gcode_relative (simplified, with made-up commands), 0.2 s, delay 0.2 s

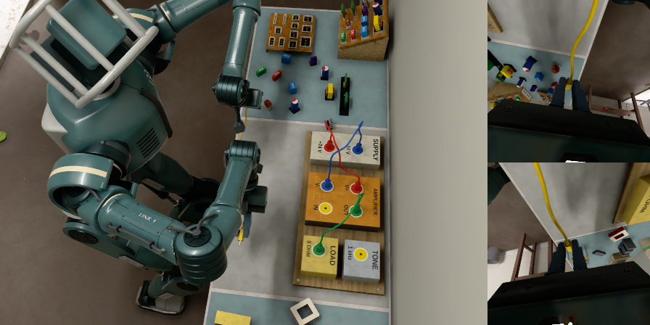R 353 -186 908, -1 -50 -87, 100 -3 1, 14. L 321 208 902, 11 50 -86, -99 13 -5, 14. Base. Camera 482 -697 2070, -11 51 -85, 99 12 -5

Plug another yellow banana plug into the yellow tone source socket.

T1 G91 G1 X27.2 Y-7.9 Z17.0 A7.7 B-1.4 C-1.4 S0.0
T2 G91 G1 X8.2 Y-12.5 Z14.8 A-7.3 B-2.6 C4.0 S0.0
